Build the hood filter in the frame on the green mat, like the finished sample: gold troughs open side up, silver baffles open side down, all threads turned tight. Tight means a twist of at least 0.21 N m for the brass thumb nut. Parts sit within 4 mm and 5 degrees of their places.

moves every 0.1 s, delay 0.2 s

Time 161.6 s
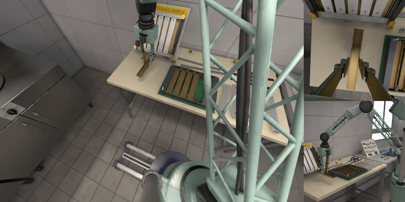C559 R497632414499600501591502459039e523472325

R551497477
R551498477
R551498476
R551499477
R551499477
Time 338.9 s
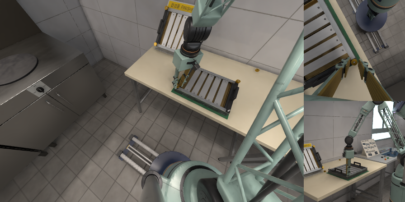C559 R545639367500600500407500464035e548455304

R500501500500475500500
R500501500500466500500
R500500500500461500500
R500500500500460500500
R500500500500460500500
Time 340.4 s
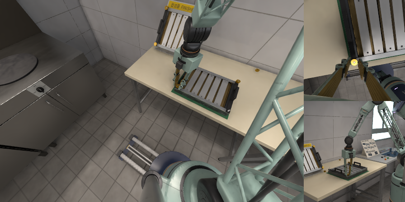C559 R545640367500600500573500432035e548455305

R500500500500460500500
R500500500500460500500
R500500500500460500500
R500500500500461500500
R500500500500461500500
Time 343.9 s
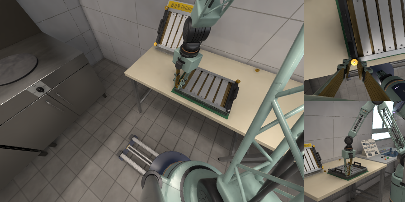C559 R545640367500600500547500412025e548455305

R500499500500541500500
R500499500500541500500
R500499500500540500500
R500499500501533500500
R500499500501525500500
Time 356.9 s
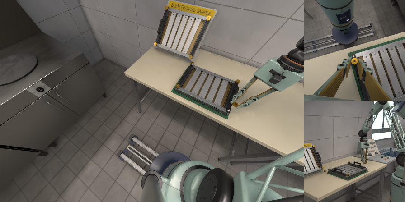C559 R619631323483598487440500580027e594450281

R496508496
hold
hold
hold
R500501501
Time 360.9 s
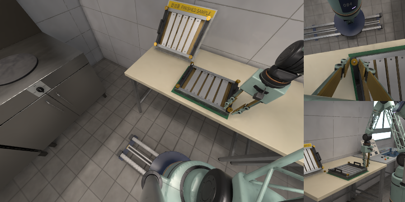C559 R617639321500600500444500583038e589447279

R499500500499511500500
hold
R500500501
hold
hold
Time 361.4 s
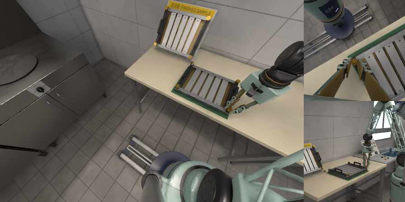C559 R617639321500600500467500594025e589447279

R500500501500516500500
R500500501500533500500
R500500501500540500500
R500500501500540500500
R500500501501540500500
R500500501501540500500
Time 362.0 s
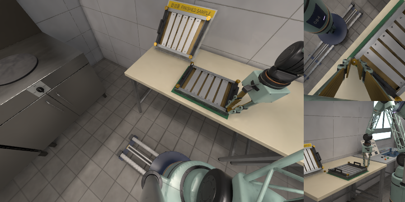C559 R617639320500600500514500599025e589447279

R500500501500540500500
R500500501500540500500
R500500501501540500500
R500500502501540500500
R500500502500540500500
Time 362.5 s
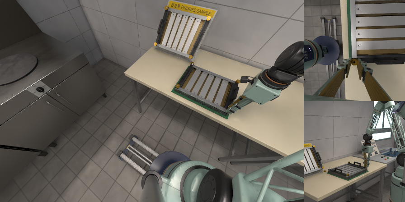C559 R617639320500600500578500563025e589447279

R500500502500540500500
R500500502501540500500
R500500502501540500500
R501500502501540500500
R501500502501540500500
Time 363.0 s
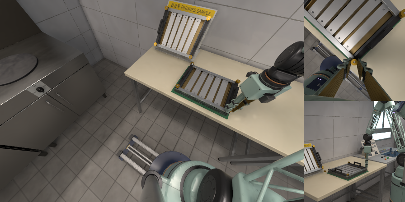C559 R617639320500600500600500492025e589447279

R501499502501540500500
R501499502500540500500
R501499502501540500500
R501499502501540499500
R501499501500540499500
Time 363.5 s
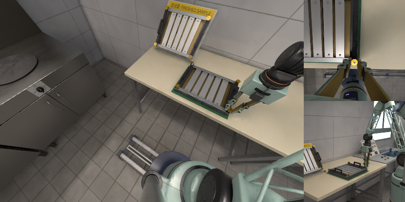C559 R617639320500600500566500425025e589447279

R501499501500540500500
R501499501501540500500
R501499501500540500500
R501499501500540500500
R501499501501540500500
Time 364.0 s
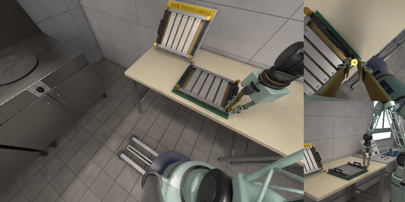C559 R617639320500600500497500400025e589447279

R501499501500540499500
R501499501500540500500
R501499501501540500500
R501499500501541500500
R501499500500541499500
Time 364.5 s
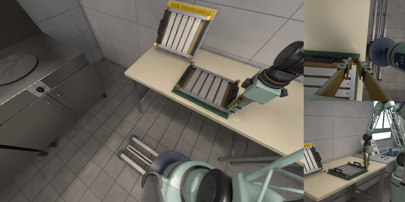C559 R617639321500600499429499430025e589448279

R501499500499540499500
R500499500500540500500
R500499500501540500500
R500499500500538500500
R500499500500524500500
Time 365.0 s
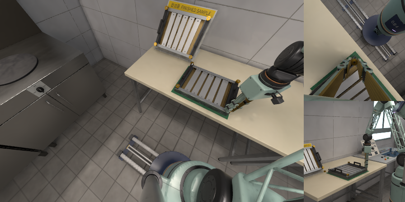C559 R617639321500600500400500499025e589448279

R500499500500509500500
hold
hold
R500499500500500500510
R500499500500500500509
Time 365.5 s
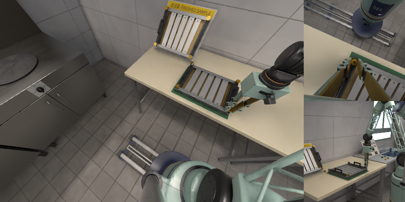C559 R617639321500600500404500528025e589448279

hold
hold
R500500500500498500500
R500500500500484500500
R500500500500468500500
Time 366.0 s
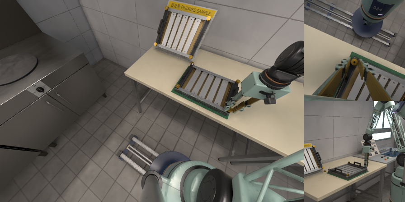C559 R617639321500600500404500528035e589447279

R500500500500460500500
R500500500500458500500
R500500500500459500500
R500500500500460500500
R500500500500460500500
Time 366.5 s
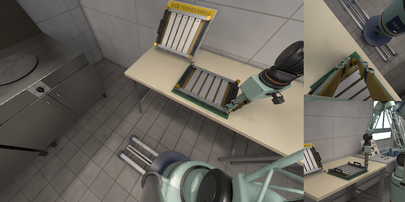C559 R617639321500600500406500466034e589447279

R500500500500460500500
R500500500500460500500
R500500500500460500500
R500500500500461500500
R500500500500461500500
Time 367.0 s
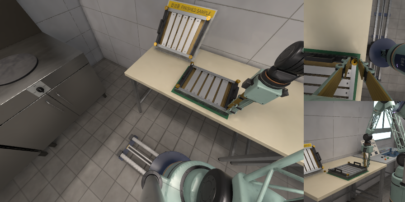C559 R617639321500600500456500410034e589447279

R500500500500460500500
R500500500500460500500
R500500500500461500500
R500500500500461500500
R500500500500461500500
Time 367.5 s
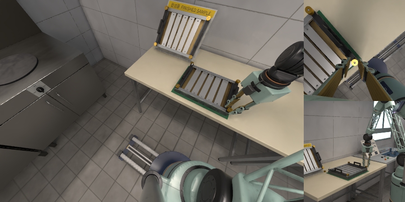C559 R617639321500600500529500404034e589447279

R500500500500460500500
R500500500500460499500
R500500500500460499500
R500500500500461500500
R500500500500461500500
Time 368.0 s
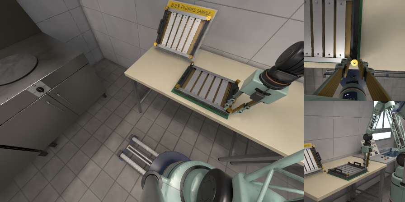C559 R617639321500600501587500451034e589447279

R500500500500461500500
R500500500500460500500
R501500500500460500500
R500500500500460500500
R500500500500461500500
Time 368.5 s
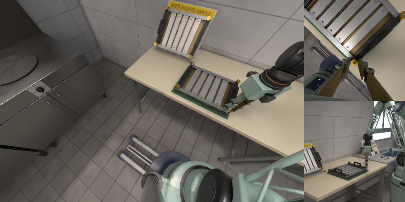C559 R617639321500600501597500523034e589447279

R500500500500461500500
R500500499500461500500
R500500500500460499500
R500500500500460499500
R499500500500460500500
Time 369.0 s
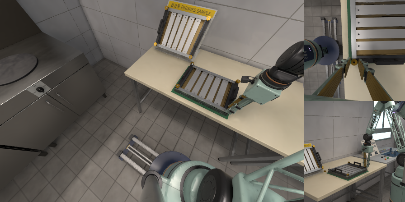C559 R617639321499600500555500583034e589447279

R500500500500459500500
R500500500500459500500
R500500500500459500500
R500500500500461500500
R500500500500475500500
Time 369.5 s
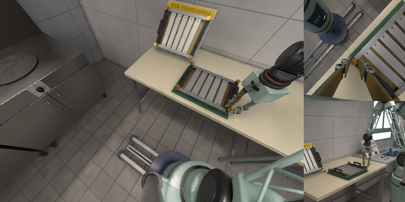C559 R617639321500600500481500598034e589447279

R500500500500491500500
hold
R500500500500500500482
hold
hold
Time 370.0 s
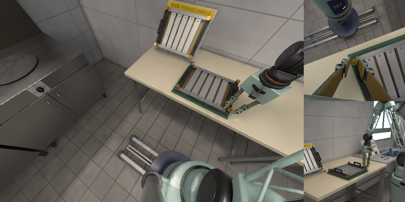C559 R617639321500600500452500588035e589447279

hold
hold
hold
R500500501500502500500
R500500501500516500500
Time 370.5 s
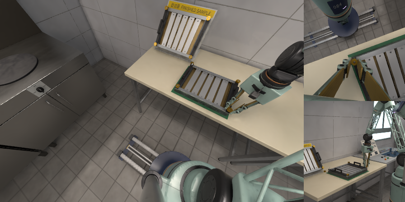C559 R617639321500600500452500588025e589447279

R500500501500533500500
R500500501500541500500
R500500501500542500500
R500500501500541500500
R500500501500541500500
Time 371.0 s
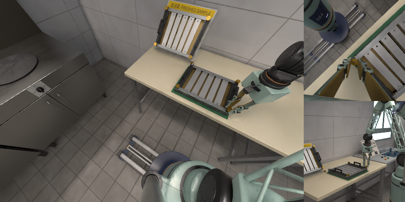C559 R617639320500600500505500600025e589447279

R500500501500541500500
R500500501500541500500
R500500501500541500500
R500500501500540500500
R500500501500540500500
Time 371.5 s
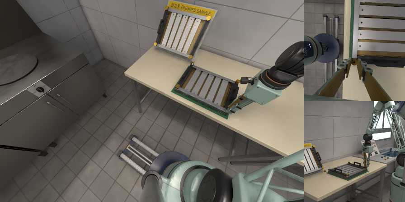C559 R617639320500600500573500568025e589447279

R500500501500540500500
R500500501500541500500
R500499501500541500500
R500499502500540500500
R500499501501540500500
